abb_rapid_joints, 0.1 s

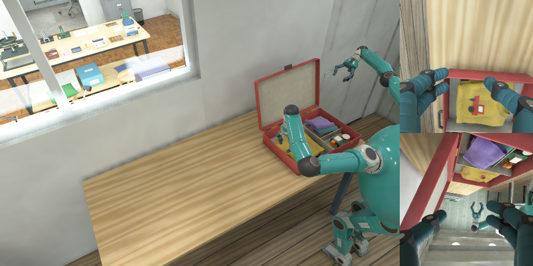R joints 120 58 -106 16 3 114 -16, 615 -280 308, -11 90 -43, -97 -19 -16, 57, tips 0 -38 146, 12 36 147, -12 37 146. L joints 143 109 -98 114 -69 102 32, 393 402 237, 0 1 -100, 100 -4 0, 50, tips 0 34 146, 12 -33 147, -12 -33 147. Torso joints 397. Base. Camera -330 1267 1334, 67 -33 -67, -51 -85 -9
T_ROB_R: MoveAbsJ [120.0,58.1,-106.1,16.1,2.8,114.2,-15.5], vmax, fine, tool0;
T_ROB_R: g_MoveTo 57.1;
T_ROB_R: Set_thumb [0.0,-37.6,145.8];
T_ROB_R: Set_index [11.5,36.5,146.8];
T_ROB_R: Set_middle [-11.5,36.6,146.3];
T_ROB_L: MoveAbsJ [143.4,109.4,-98.1,113.6,-68.8,101.9,31.7], vmax, fine, tool0;
T_ROB_L: g_MoveTo 50.2;
T_ROB_L: Set_thumb [0.0,34.2,145.7];
T_ROB_L: Set_index [11.5,-33.1,146.6];
T_ROB_L: Set_middle [-11.5,-33.2,146.7];
Set_torso [396.8];
Set_base [0.0,0.0,0.0];

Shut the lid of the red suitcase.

T_ROB_R: MoveAbsJ [118.5,58.1,-103.9,17.2,6.2,109.9,-9.3], vmax, fine, tool0;
T_ROB_R: g_MoveTo 57.4;
T_ROB_R: Set_thumb [0.0,-37.8,145.8];
T_ROB_R: Set_index [11.5,36.8,146.8];
T_ROB_R: Set_middle [-11.5,36.6,146.4];
T_ROB_L: MoveAbsJ [142.5,111.2,-98.1,113.1,-69.9,102.0,29.3], vmax, fine, tool0;
T_ROB_L: g_MoveTo 50.5;
T_ROB_L: Set_thumb [0.0,33.8,145.7];
T_ROB_L: Set_index [11.5,-32.8,146.7];
T_ROB_L: Set_middle [-11.5,-33.3,146.7];
